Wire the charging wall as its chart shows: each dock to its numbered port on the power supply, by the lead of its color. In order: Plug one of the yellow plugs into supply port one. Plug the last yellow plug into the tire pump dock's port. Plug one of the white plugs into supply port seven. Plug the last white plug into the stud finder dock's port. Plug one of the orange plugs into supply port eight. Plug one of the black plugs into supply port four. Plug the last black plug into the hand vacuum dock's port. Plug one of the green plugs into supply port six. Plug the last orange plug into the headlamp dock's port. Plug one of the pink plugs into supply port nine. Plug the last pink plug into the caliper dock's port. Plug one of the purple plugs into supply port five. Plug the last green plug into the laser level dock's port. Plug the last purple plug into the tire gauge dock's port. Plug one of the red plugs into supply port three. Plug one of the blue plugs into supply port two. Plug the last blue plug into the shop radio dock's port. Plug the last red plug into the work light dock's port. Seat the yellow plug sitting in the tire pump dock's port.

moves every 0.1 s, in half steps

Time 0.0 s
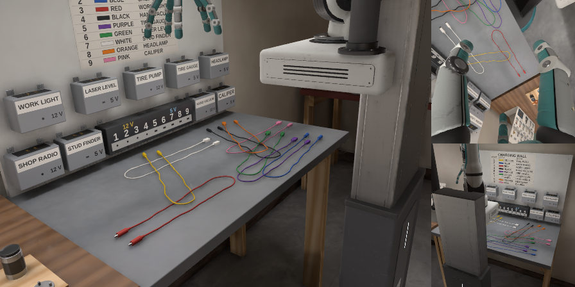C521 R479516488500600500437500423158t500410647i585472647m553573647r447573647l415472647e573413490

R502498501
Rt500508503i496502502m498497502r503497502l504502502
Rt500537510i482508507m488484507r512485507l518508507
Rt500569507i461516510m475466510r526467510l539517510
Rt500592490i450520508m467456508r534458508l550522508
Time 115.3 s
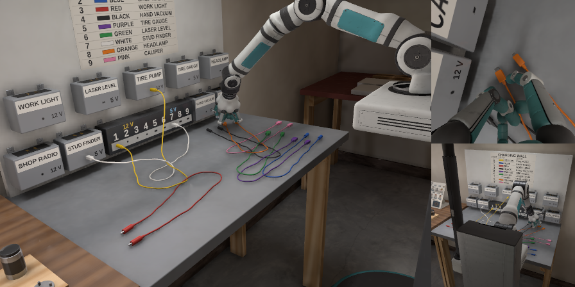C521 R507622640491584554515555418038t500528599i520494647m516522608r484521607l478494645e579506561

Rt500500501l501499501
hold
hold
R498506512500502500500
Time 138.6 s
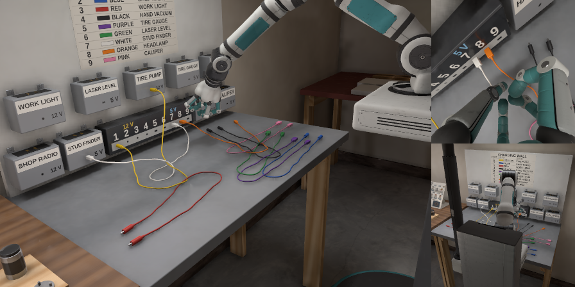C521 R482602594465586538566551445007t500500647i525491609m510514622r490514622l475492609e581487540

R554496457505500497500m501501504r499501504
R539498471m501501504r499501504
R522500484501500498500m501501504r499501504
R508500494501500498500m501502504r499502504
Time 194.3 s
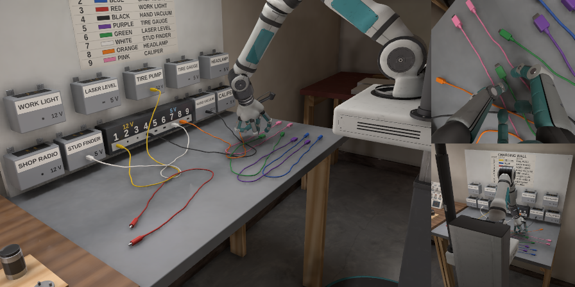C521 R536621593529589535443546432022t500503644i533489647m516522609r484522608l467489647e571484541

Rt500516487i494502501l506502501
Rt500514485i493502500l507502500
Rt500509487i492503499l508502499
Rt500507488i493503499l507502499
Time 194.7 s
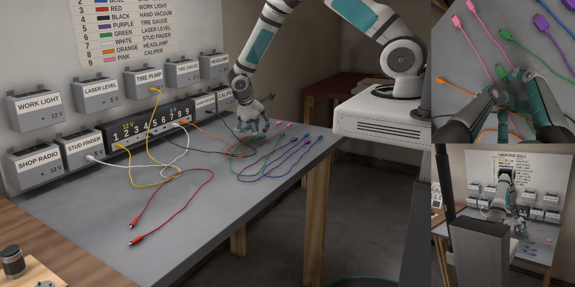C521 R536621593529589535443546432033t500520628i526491647m516522609r484522608l474491647e571484541

Rt500506487i495502499
Rt500505487
Rt500504486
Rt500503486
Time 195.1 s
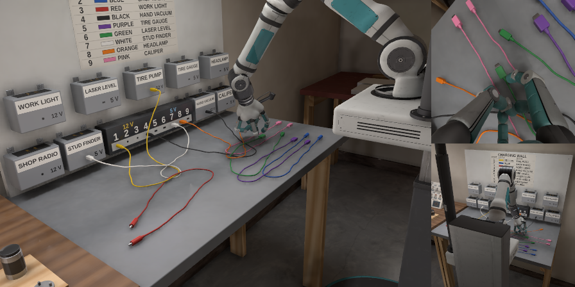C521 R536621593529589535443546432038t500527610i522493647m516522609r484522608l478493647e571484541

Rt500502488
hold
R503496499
R499476496
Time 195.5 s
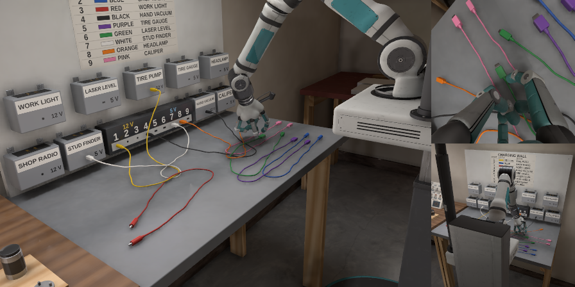C521 R536621593530589535443546432039t500528600i521493647m516522609r484522608l478493647e571484540

R495454490t500500499
R484442478
R473438466
R466440457
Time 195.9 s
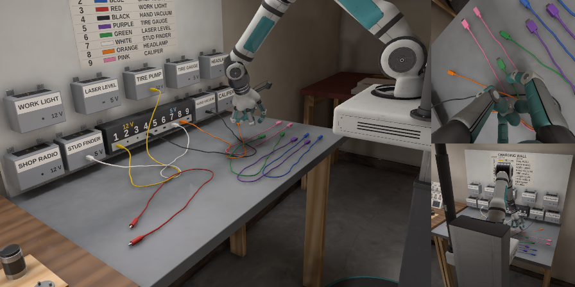C521 R531608587529589535443546432039t500528599i521493647m516522609r484522608l478493647e575478535

R466444457
R473456466
R482470477
R491482489
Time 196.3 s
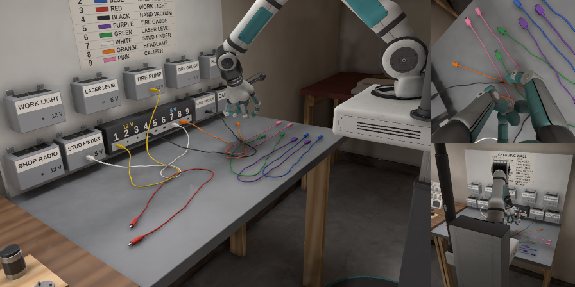C521 R525600580529589535443546432039t500528600i521493647m516522609r484522608l478493647e576475530

R497490495
hold
hold
hold
R519506519
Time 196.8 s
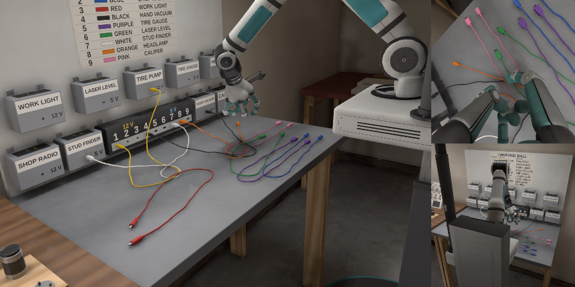C521 R525599580529589535443546432039t500528599i521493647m516522609r484522608l478493647e576475529

R537516542
R549532554
R549546556
R535562539
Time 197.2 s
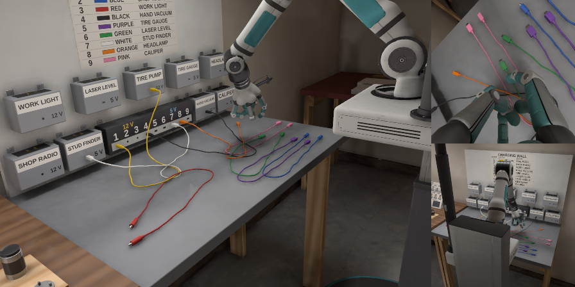C521 R533606590529589535443546432039t500528600i521493647m516522609r484522608l478493647e577477535

R519572519
R507562504
R504544499
R503524499
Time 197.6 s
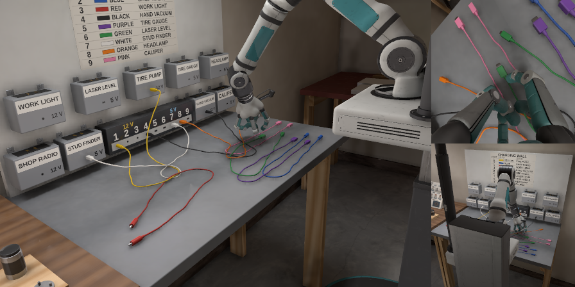C521 R536620593530589535443546432039t500528599i521493647m516522609r484522608l478493647e571484540

R502510501
hold
R504500501
hold
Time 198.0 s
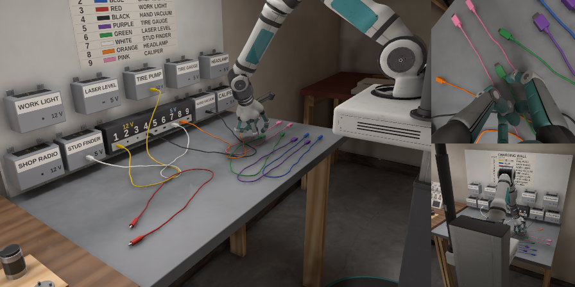C521 R536622593529589535443546432039t500528600i521493647m516522609r484522608l478493647e571485541

hold
R510508508500502500500
R520516517500506500500
R520522522500508500500
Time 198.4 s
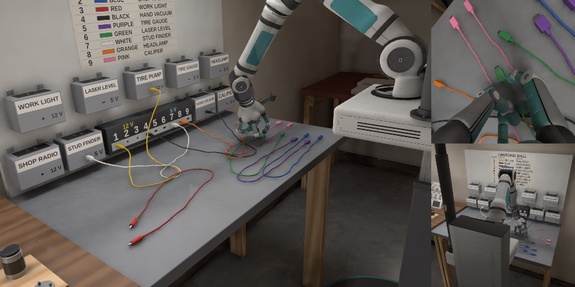C521 R538624595531589534441546433039t500528599i521493647m516522609r484522608l478493647e571486542

R516524516
R512524508500502500500
R506518502
R504510501
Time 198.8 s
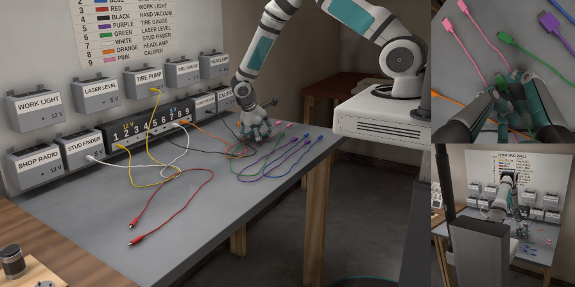C521 R540629597532589534440546435039t500528600i521493647m516522609r484522608l478493647e569489545

R502502501
hold
hold
Ri494502500l506502500
Ri493502499l507502499
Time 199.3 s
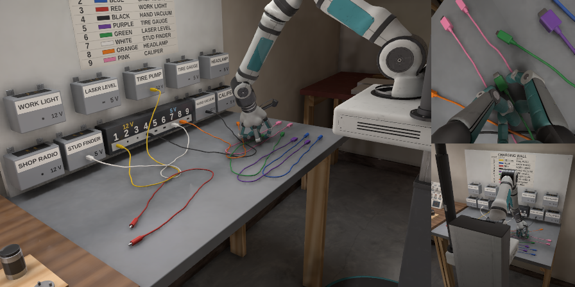C521 R539630597531589534440546435039t500528599i521493647m516522609r484522608l479493647e569490545

Ri493502499l507503499
Ri493502498l508503498
Ri492503498l508503497
Ri492503497l509504497
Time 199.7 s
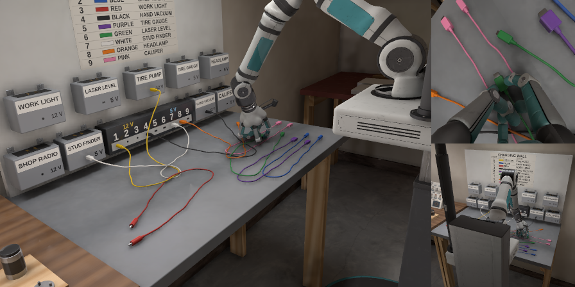C521 R539629597531589534440546435039t500528600i515495647m516522609r484522608l485495647e569490545

Ri491502497l509503496
hold
Ri491502496
hold
hold
Ri487503493l513504493
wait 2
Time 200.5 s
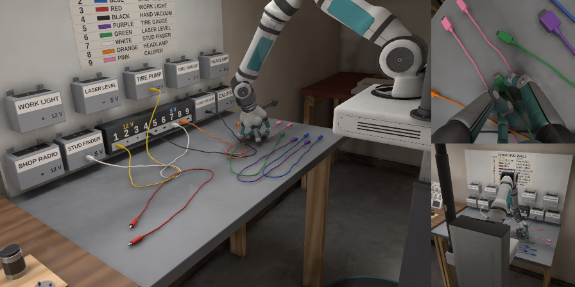C521 R539629597532589534440546435039t500528599i514496647m516522609r484522608l485496647e569490545

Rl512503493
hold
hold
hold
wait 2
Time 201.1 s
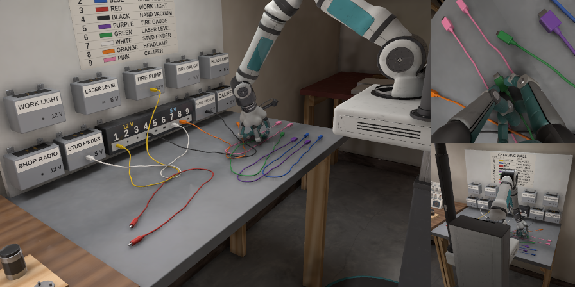C521 R539629597532589534440546435039t500528599i514496647m516522609r484522608l485497647e569490545

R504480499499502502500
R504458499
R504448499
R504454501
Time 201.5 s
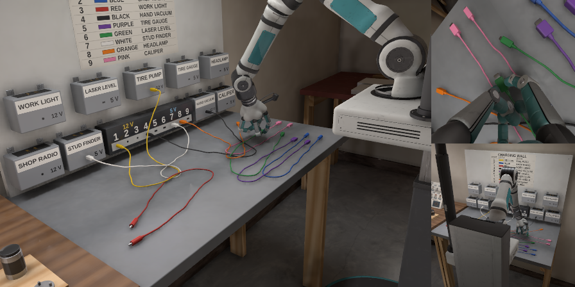C521 R540622597531589533439546435039t500528600i512498646m516522609r484522608l488498645e572485543

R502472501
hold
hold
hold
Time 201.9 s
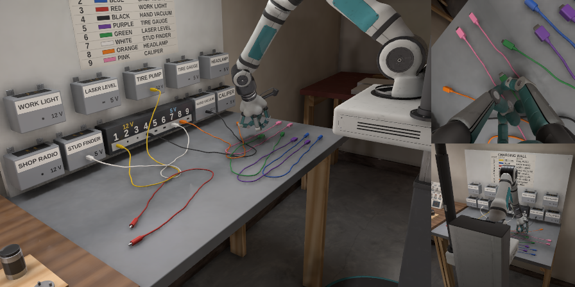C521 R540619597531589533439546435039t500528599i506498643m516522609r484522608l493499642e574483542

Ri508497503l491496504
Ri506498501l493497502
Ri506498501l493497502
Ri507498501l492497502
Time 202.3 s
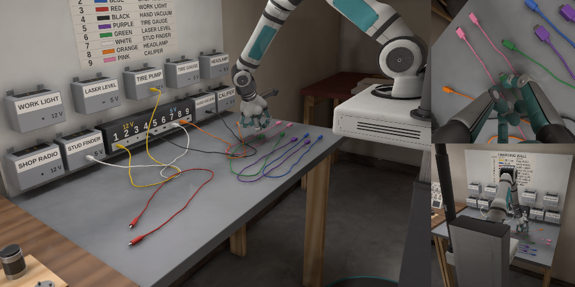C521 R540619597531589533439546435039t500528599i512496644m516522609r484522608l487496644e574483542

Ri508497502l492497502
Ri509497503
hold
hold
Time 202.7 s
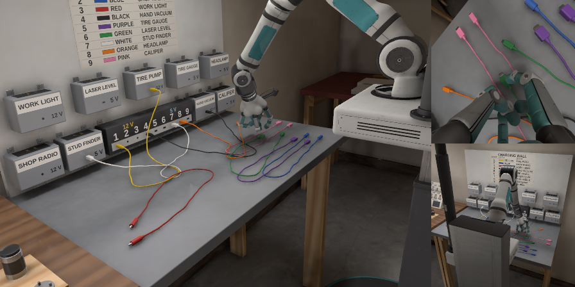C521 R540619597531589533439546435039t500528600i520493647m516522609r484522608l479493646e574483542

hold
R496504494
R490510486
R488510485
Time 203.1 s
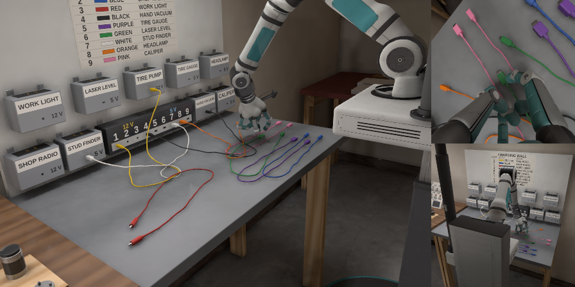C521 R538620595531589533439546435039t500528599i521493647m516522609r484522608l479493646e572484542

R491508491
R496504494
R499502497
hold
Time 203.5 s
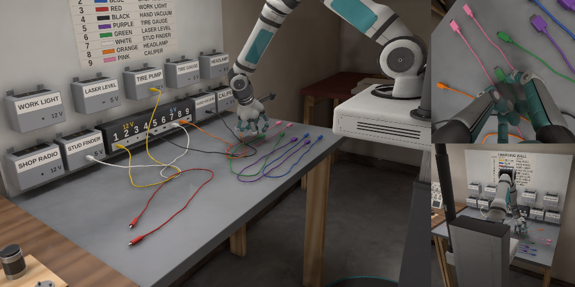C521 R536621594531589533439546435039t500528600i521493647m516522609r484522608l479493646e571485542

hold
hold
R511514510502496501500
R519530519502492501500
R518536516
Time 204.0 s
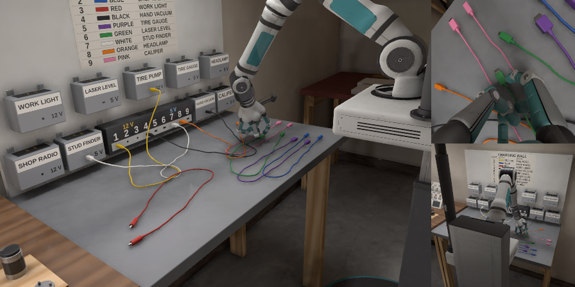C521 R538624595531589535440546434039t500528599i521493647m516522609r484522608l479493646e570487543

R509530509
R503516503
hold
hold
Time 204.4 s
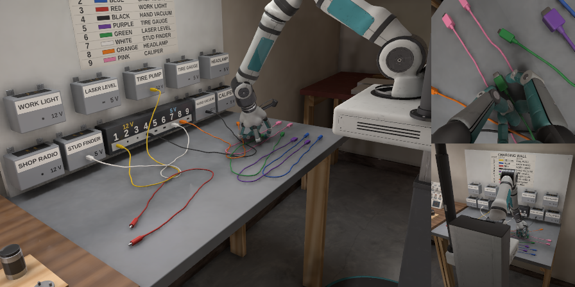C521 R539629597530589535441546433039t500528600i521493647m516522609r484522608l479493646e569489545

hold
Ri494502500l506502500
Ri493503499
Ri492503498l507502499
Ri491504497l509503497
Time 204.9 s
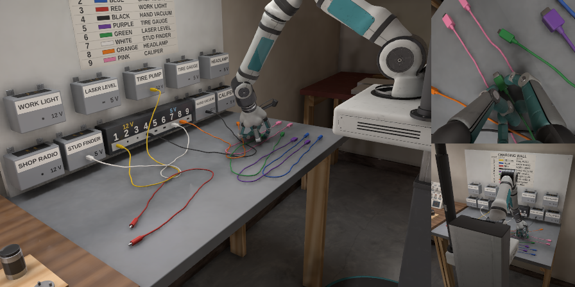C521 R539629597530589535441546433039t500528599i516495647m516522609r484522608l484495647e569489545

Ri491504496l510503496
Ri491503496
hold
hold
Rl508501496
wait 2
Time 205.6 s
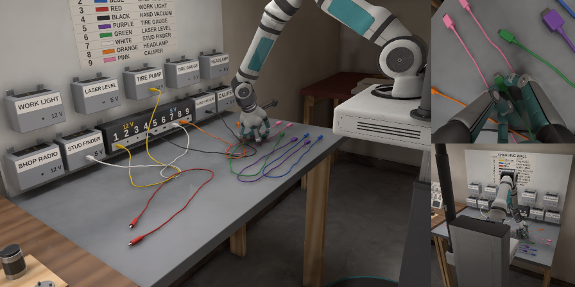C521 R539629597530589535441546433039t500528599i515496647m516522609r484522608l485496647e569489545

Ri487503493l513503493
hold
hold
Ri488503493l512503493
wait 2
Rl512502493
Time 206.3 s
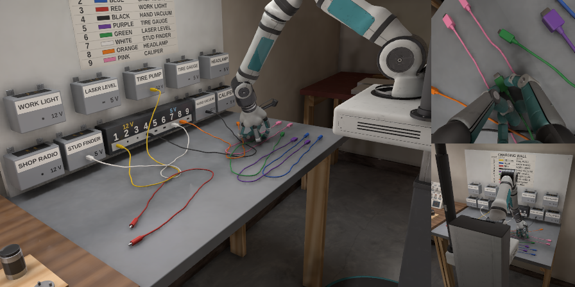C521 R539629597530589535441546433039t500528600i515497646m516522609r484522608l486497646e569489545

hold
hold
R502478501497500501500
R502456501
R502448501
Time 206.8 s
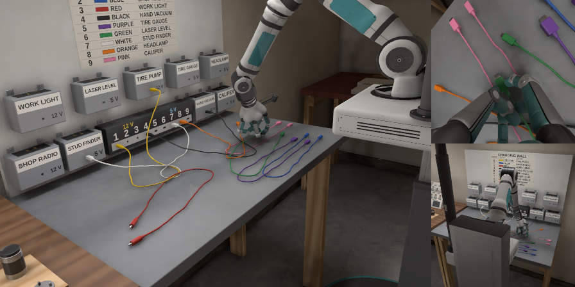C521 R539625597530589534441545433039t500528599i515498646m516522609r484522608l486498646e571486544

R502454501
R502472501
hold
hold
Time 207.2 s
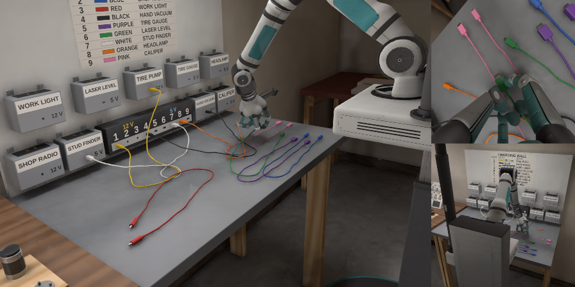C521 R539619597530589534441545433039t500528600i515498646m516522609r484522608l486498646e574483542

hold
hold
R497482497497490501500
R488466492497482503500
R480452489496476505500
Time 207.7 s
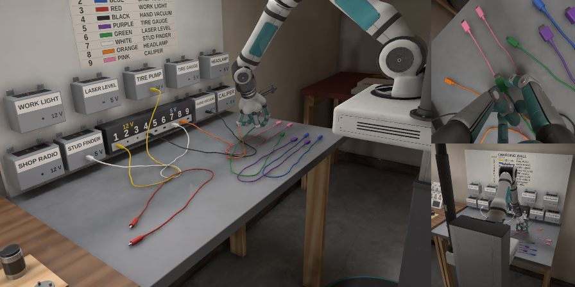C521 R537615596526590535446544428039t500528599i515498646m516522609r484522608l486498646e576480540

R477444488498470506500
R473442487497466508500
R469446485497466508500
R469450485498466506500
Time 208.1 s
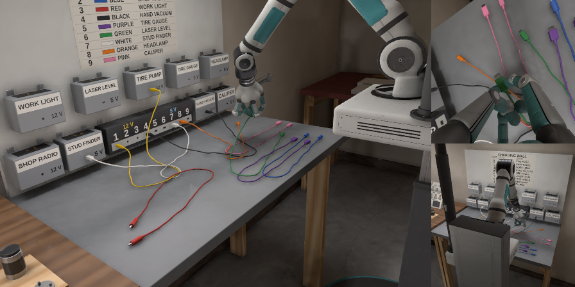C521 R530603593513592538463540416039t500528600i515498646m516522609r484522608l486498646e583472534

R467456485499464504500
R465462484501464504500
R463468484501466504500
R460472482501466504500
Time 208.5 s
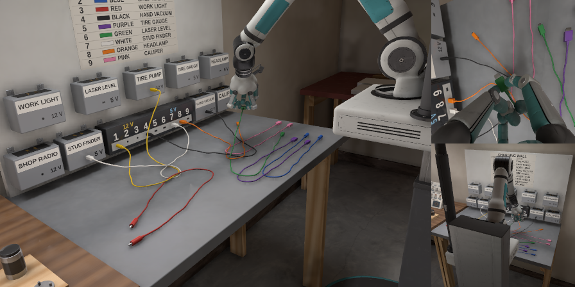C521 R521595590499592540486539409039t500528599i515498646m516522609r484522608l486498646e587468530

R458478482501466503500
R456484481502464501500
R454488480502464501500
R452494480504466501500
